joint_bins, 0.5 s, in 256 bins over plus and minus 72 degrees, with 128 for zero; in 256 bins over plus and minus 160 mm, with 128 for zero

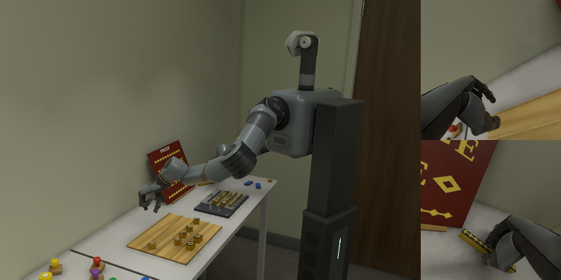R joints 46 14 -71 51 12 -51 83, 671 -42 825, 3 -1 -100, 98 -17 3, 20, tips 17 29 124, 25 66 125, 6 66 125, -13 41 67. L joints -44 63 5 118 14 -45 73, 366 530 934, 3 1 -100, -79 -61 -3, 16, tips 16 -24 123, 25 -68 125, 6 -44 75, -13 -40 66. Torso joints 789. Base. Camera -853 1256 1613, 73 -62 -27, -64 -77 2

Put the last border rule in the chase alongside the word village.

128 128 128 128 128 128 128 16 128 128 128 127 121 128 128 123 128 128 128 128 128 128 128 128 128 128 128 43 128 128 128 128 128 128 128 128 128 128 128 128 128 128 128 128
